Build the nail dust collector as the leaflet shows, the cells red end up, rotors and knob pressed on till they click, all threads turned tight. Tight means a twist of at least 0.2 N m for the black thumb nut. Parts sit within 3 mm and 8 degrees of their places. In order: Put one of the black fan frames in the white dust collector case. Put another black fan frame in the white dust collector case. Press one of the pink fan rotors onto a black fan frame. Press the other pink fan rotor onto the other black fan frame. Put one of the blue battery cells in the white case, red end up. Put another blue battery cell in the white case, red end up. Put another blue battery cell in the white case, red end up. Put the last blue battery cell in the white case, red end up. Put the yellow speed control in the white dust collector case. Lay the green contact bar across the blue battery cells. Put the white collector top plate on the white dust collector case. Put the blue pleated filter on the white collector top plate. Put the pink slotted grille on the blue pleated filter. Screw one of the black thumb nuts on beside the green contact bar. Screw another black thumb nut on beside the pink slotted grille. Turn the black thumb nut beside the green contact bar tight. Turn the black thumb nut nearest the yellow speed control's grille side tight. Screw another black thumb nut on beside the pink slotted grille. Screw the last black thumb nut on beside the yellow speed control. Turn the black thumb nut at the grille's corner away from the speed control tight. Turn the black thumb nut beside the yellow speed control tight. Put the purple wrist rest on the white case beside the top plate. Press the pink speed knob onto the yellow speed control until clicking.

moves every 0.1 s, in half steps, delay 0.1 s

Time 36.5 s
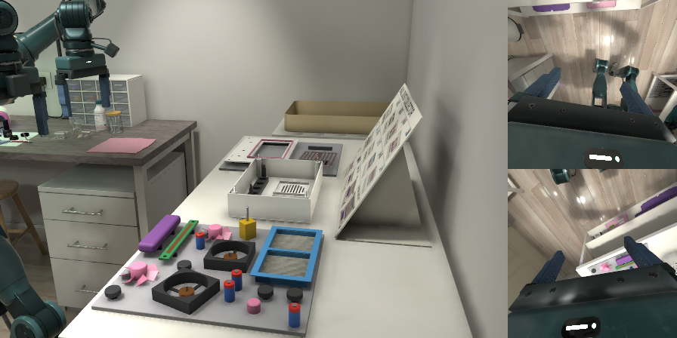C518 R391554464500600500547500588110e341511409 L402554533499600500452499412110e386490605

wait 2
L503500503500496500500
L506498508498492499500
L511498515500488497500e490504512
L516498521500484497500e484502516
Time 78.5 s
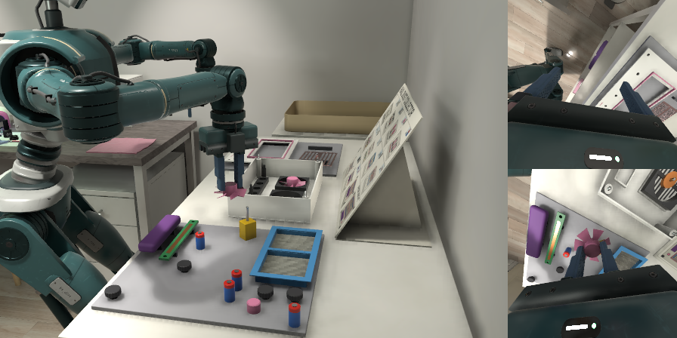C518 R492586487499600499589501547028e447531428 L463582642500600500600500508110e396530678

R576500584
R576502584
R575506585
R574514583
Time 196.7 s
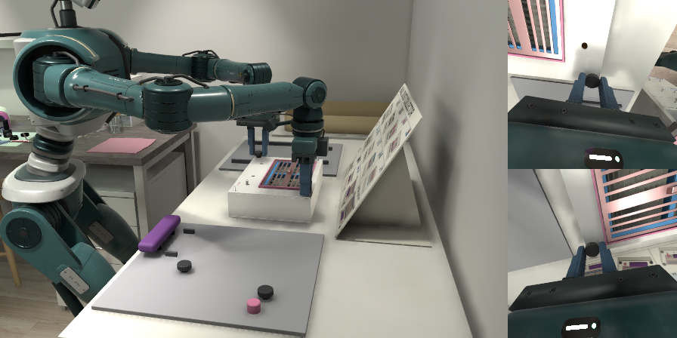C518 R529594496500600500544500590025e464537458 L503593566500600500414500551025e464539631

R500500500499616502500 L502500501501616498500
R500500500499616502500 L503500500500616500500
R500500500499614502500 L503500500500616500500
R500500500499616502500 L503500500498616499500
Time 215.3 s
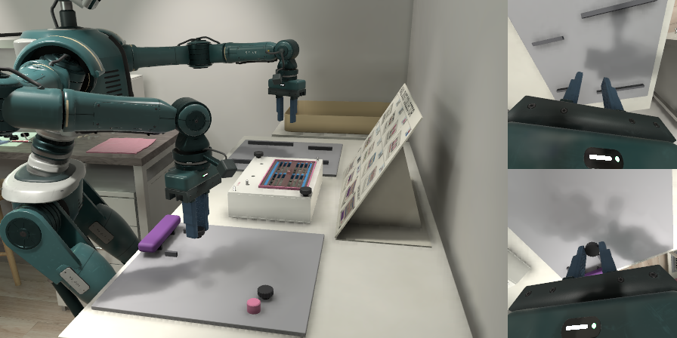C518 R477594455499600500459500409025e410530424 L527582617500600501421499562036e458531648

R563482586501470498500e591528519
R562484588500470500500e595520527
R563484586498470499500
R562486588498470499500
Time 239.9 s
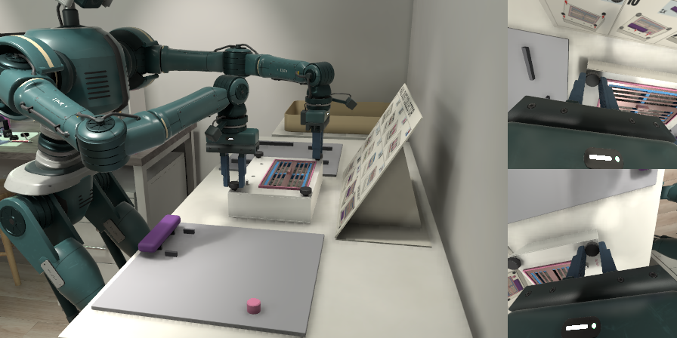C518 R489593506500600500407500537025e434553457 L543592557501600500454500411025e490534611

R501502498500524500500 L503506500501526498500
hold
hold
R501502498500454500510 L503506500500456500510
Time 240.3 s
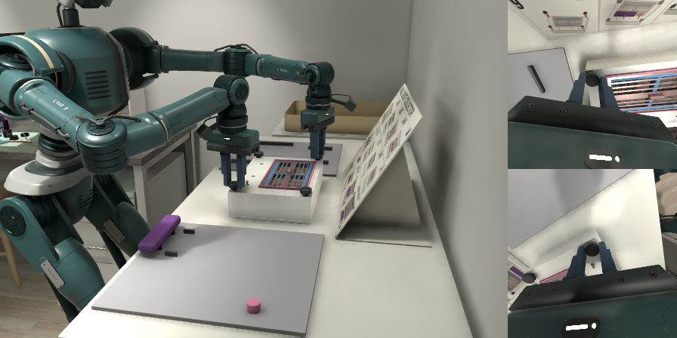C518 R489593506500600500412500547025e434554457 L543592557501600500444501417025e491534611

R501502498500408500508 L503506500500408500508
R501502498500386500500 L503502500500386500500
R500500500500386500500 L501498498500386500500
R500500500500386500500 L500498500500384500500
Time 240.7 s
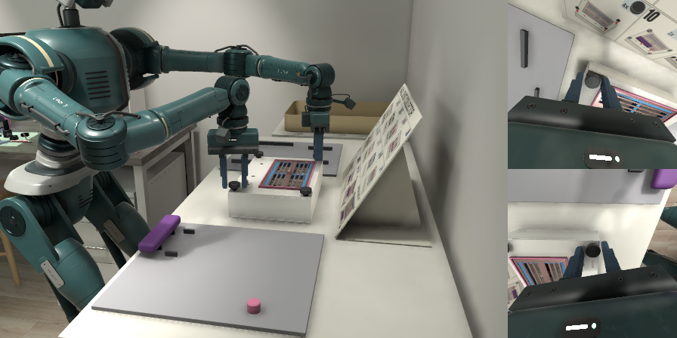C518 R489594505500600500403500476033e434551456 L544593557501600500513500401033e490535611

R500500500501386498500 L500500500500384500500
R500500500500384500500 L502500501500384500500
R500498500500384500500 L500500500500384500500
R499500502500386500500 L500500500500386500500
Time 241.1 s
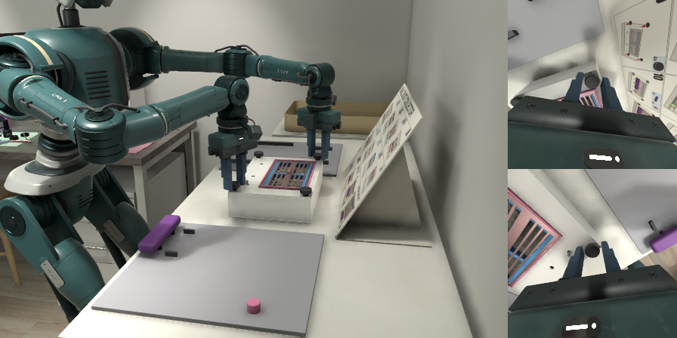C518 R489594505500600500452500413033e434548455 L544593557501600501582500443033e490535611

R500500500500386500500 L500500500500384500500
R500500500500384500500 L500500500497384500500
R502500501500384500500 L500500500497384500500
R500500500500386500500 L499500502500384500500
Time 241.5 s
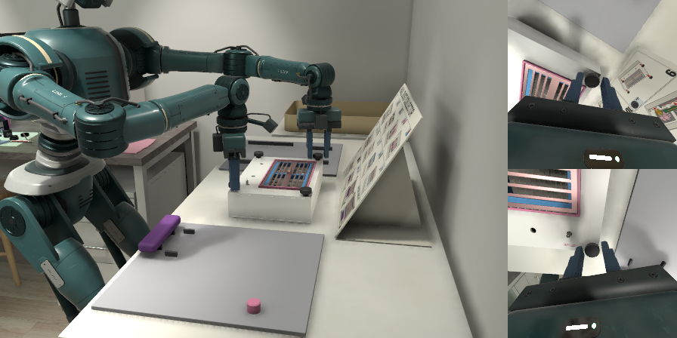C518 R489594505500600500532500405033e435545455 L544593557501600500597499523033e490535611

R500500500500386500500 L500500500500386500500
R500500500500386500500 L500502500500386500500
R500500500500386500500 L500502500500384500500
R500500500500386500500 L500500500499384502500
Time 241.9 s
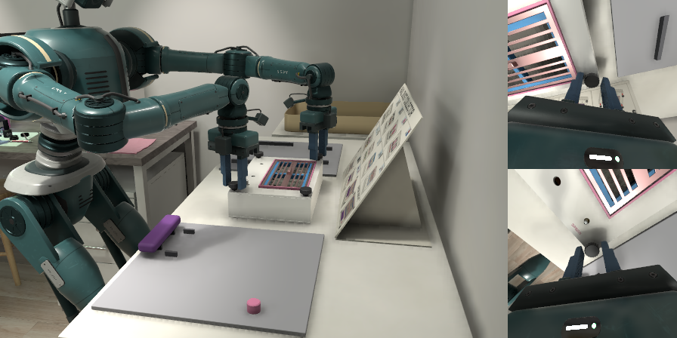C518 R489594505500600499591500458033e435543454 L544593557501600501549499587033e490536611

R500500500500384500500 L500500500499384502500
R500500500500386500500 L500500500500386500500
R500500500500386500500 L500500500500386500500
R500500500500386500500 L500500500500386500500
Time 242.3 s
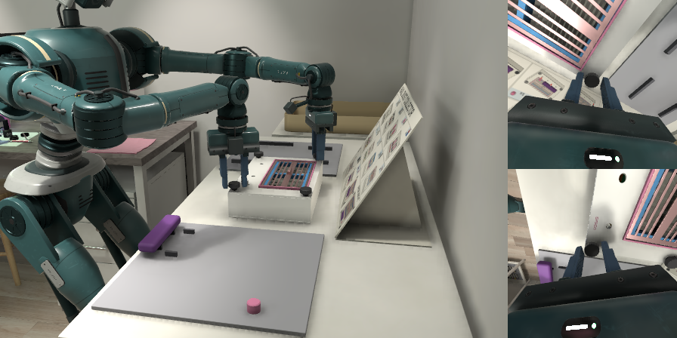C518 R489594505500600500592500539033e435541454 L544593557501600501469500595033e490536611

R500500500500386500500 L500500500500384500500
R500500500500386500500 L500500500500384500500
R500500500500386500500 L500500500500386500500
R500500500499386502500 L500500500500386500500
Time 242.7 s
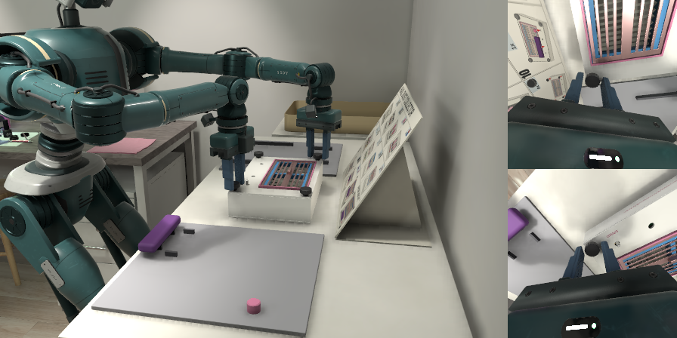C518 R489594505501600500534500594033e435539453 L544593557501600501409500541033e490537611

R500500500499384502500 L500500500499384502500
R500500500500384500500 L500500500497384500500
R500500500500402500487 L500500500500402500487
R500500500500480500500 L500500500500478500500
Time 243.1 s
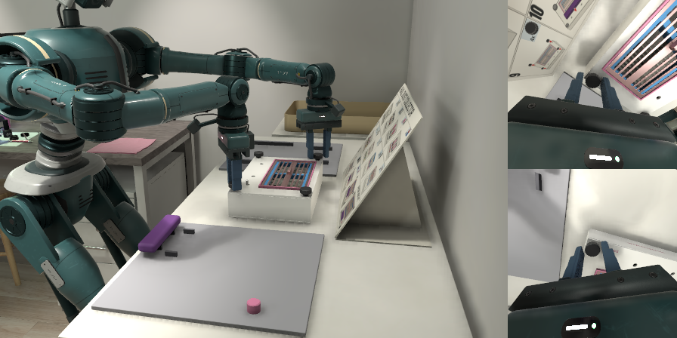C518 R489594505500600500456500590030e435538453 L544593557501600501407501464030e490537611

R502500501500562500500 L500500500500562500500
R501500498500606500500 L502500501500606500500
R501500498500614500500 L502500501501614498500
R501500498500616500494 L502500501501616498494
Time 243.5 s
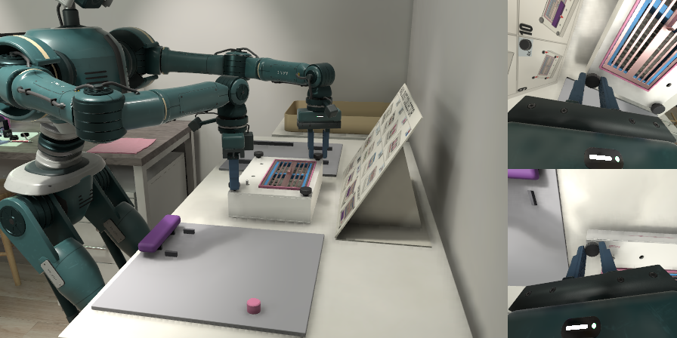C518 R489594505500600500514500599025e435539453 L543593557501600501402501522025e490537611

R501500498500616500500 L502500501501616498500
R501500498500616500500 L502500501501616498500
R501500498500616500500 L502500501500616500500
R501500498500616500500 L502500501501614498500
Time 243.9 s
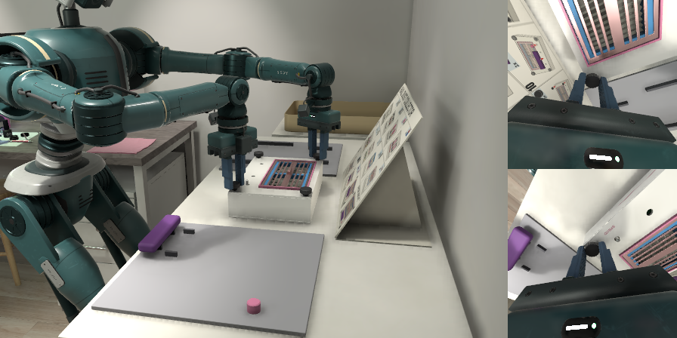C518 R489594505500600500583500556025e435541454 L543593557500600500451500587025e490536611

R503500500500616500500 L502500501501616498500
R503500500500616500500 L502500501501616498500
R503500500500616500500 L502500501500616500500
R503500500500616500500 L500500500500616500500
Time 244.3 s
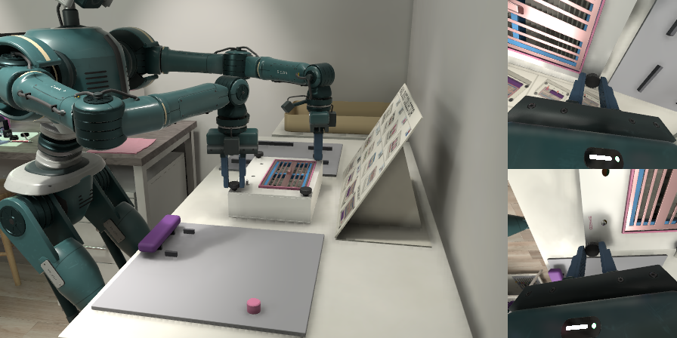C518 R489594505500600500597500477025e435542454 L544593557501600500531500595025e490536611

R503500500500616500500 L500500500501616498500
R502500501500616500500 L502500501501616498500
R503500500500616500500 L502500501501616498500
R503500500500616500500 L502500501501614498500
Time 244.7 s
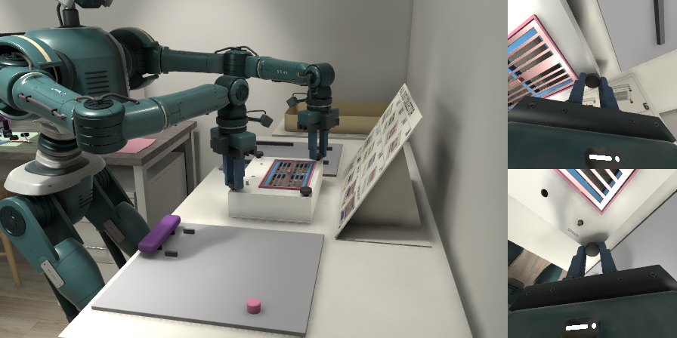C518 R489594505500600500548500412025e435544454 L543593557501600500591499540025e490536611

R503500500500616500500 L502500501501614498500
R503500500500614500500 L502500501503616500500
R501500498500614500500 L502500501501616498500
R501500498500616500500 L502500501501614498500
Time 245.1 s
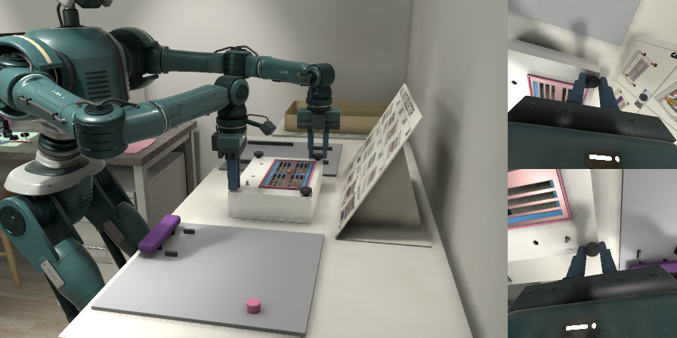C518 R489594505500600500467500406025e434547455 L543593557501600500591500460025e490535611

R501500498500616500500 L502500501501614498500
R501500498500616500500 L502500501501616498500
R501500498500616500500 L502498501500616500500
R501500498500616500500 L502498501500616500500
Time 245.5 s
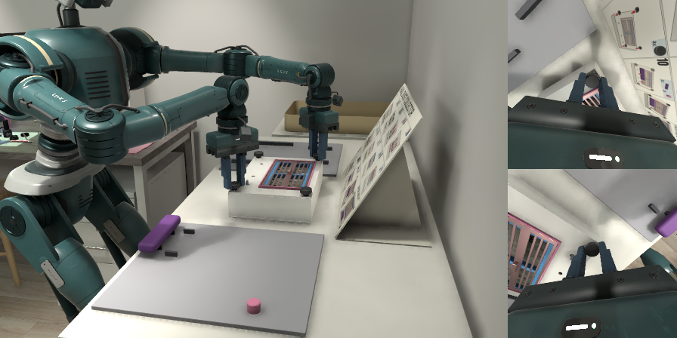C518 R489594505500600500408500461025e434549455 L543593557501600500532500405025e490535611

R501500498500616500500 L502498501501614498500
R501500498500616500500 L502498501501614498500
R501500498499608502500 L502498501501608498500
R501500498499568502500 L502498501501570498500
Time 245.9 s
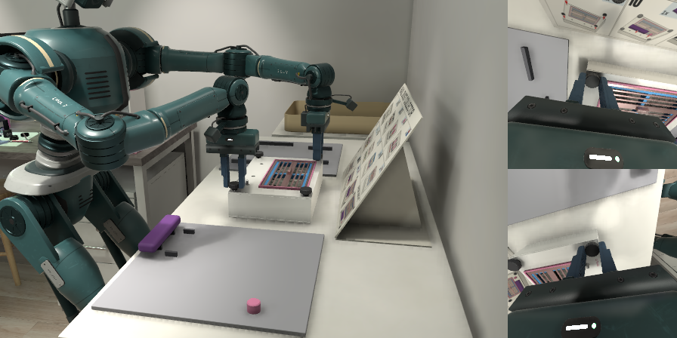C518 R489594505500600500408500540025e434552457 L543593557501600500453501411025e490535611

R501500498500528500500
L502498501500504500500
hold
hold
R501500498500456500510 L502498501500456500510
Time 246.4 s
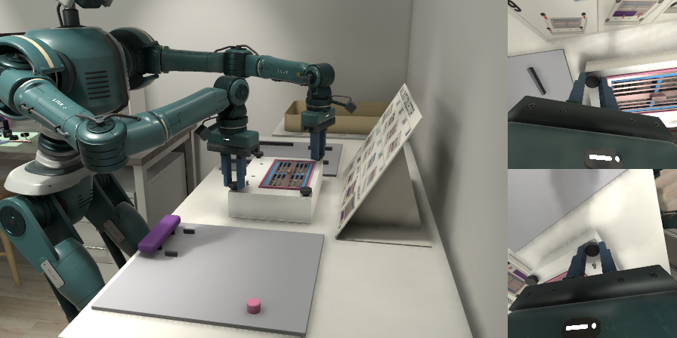C518 R489594505500600500414500551025e434553457 L543593557501600500443501418025e490535611

R501500498500412500508 L502498501500412500508
R500500500500392500500 L498500499500392500500
R500500500500392500500 L498502499500392500500
R500498500500392500500 L498500499499394502500
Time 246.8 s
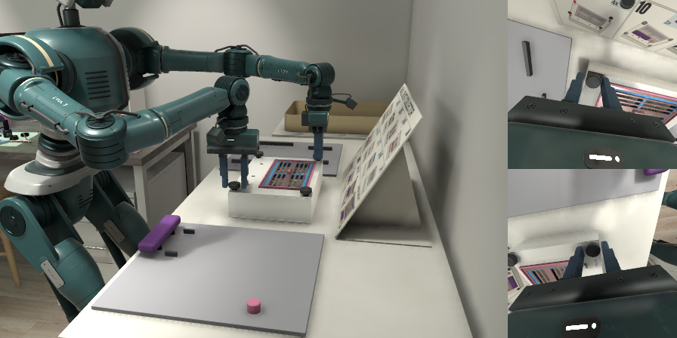C518 R489594505500600500400500495033e434550456 L544593557501600501498501400033e490535611

R500500500500392500500 L500500500499392502500
R500500500500392500500 L498500499500392500500
R500500500500392500500 L498500499500392500500
R500500500500392500500 L500500500500392500500
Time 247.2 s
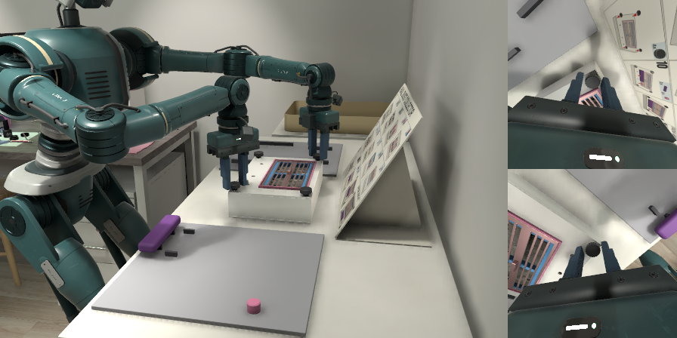C518 R489594505500600500433500426033e435547455 L543593557501600501569500427033e490535611

R500500500501392498500 L502500501500392500500
R500500500500392500500 L500500500498392499500
R500498500500390500500 L500500500498392499500
R500500500500392500500 L500502500499392502500
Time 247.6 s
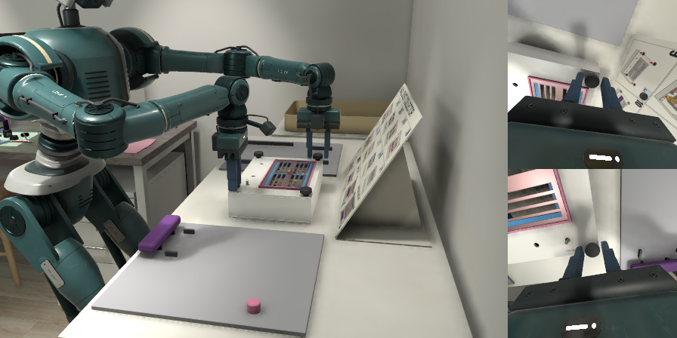C518 R489594505500600500504500400033e435545455 L544593557501600501600499497033e490536611

R500500500500394500500 L500502500499392502500
R500500500500392500500 L498500499500392500500
R500500500500390500500 L500498500500392500500
R500500500500392500500 L500500500500392500500
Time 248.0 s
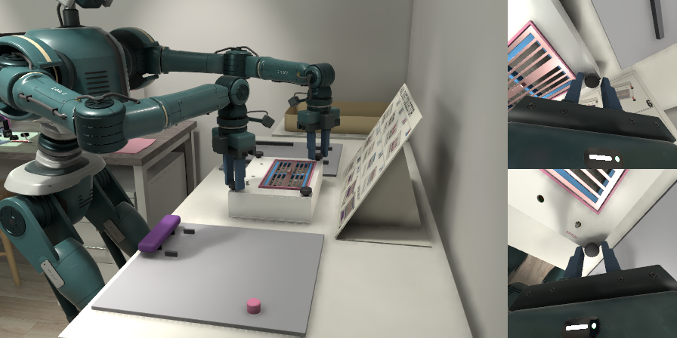C518 R489594505500600500573500432033e435543454 L543593557501600501573499568033e490536611

R500500500500392500500 L500500500500392500500
R500500500500392500500 L500500500500392500500
R500500500500392500500 L500500500498392499500
R500498500500394500500 L500500500498392499500e502494504
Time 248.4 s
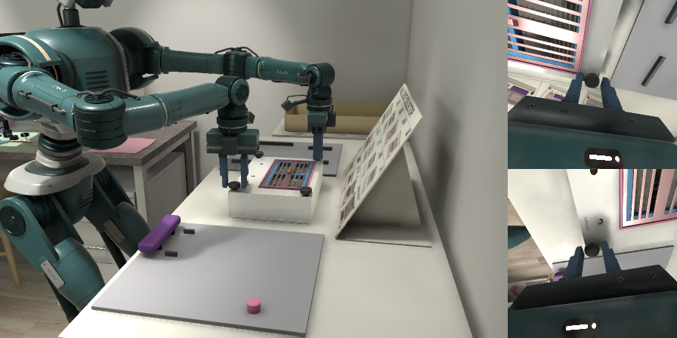C518 R489594505500600500600500503033e435541454 L544593557501600501505499600033e490536611

R500500500500392500500 L502500501500392500500
R500500500500392500500 L500498500499392502500
R500500500500392500500 L500500500499392502500
R500500500500392500500 L500500500500392500500
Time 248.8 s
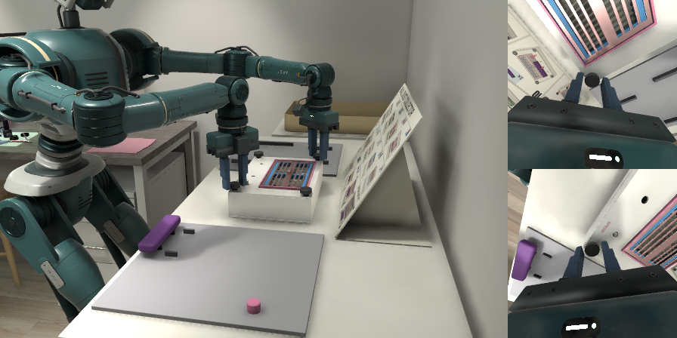C518 R489594505500600500569500572033e435540453 L543593557501600500433500574033e490536611

R500500500500392500500 L500500500500392500500
R500500500500392500500 L498500499500392500500
R500500500500392500500 L500500500499392502500
R500500500500392500500 L500500500499392502500
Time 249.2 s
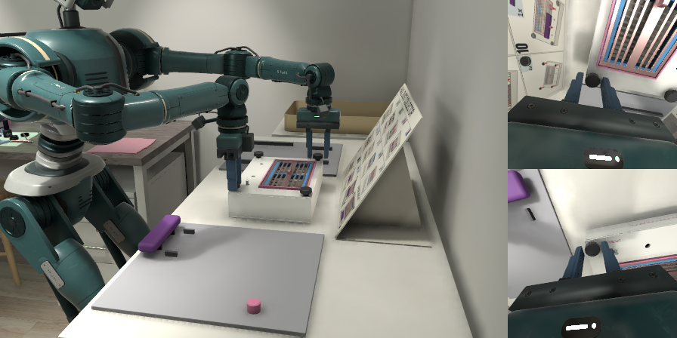C518 R489594505500600500498500600033e435539453 L543593557501600501400501506033e490536611

R500500500500408500487 L500500500500408500487
R500500500500482500500 L500500500500482500500
R500500500500562500500 L500500500500564500500
R501500498500606500500 L502500501500606500500
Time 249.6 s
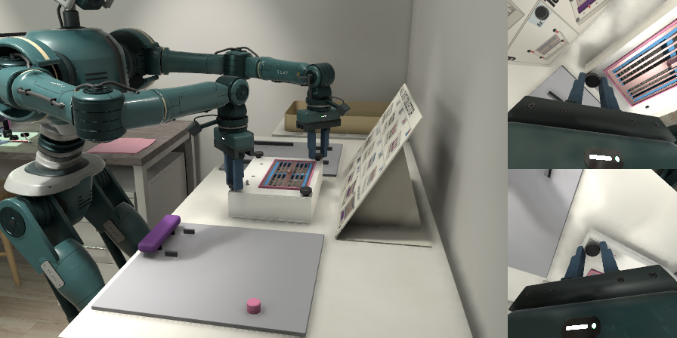C518 R489594505500600500463500593025e435539453 L543593557501600501405501470025e490536611

R500500500500616500500 L502500501500616500500
R500500500500618500494 L500500500501616498494
R500500500500616500500 L500500500501616498500
R500500500500614500500 L500500500501616498500
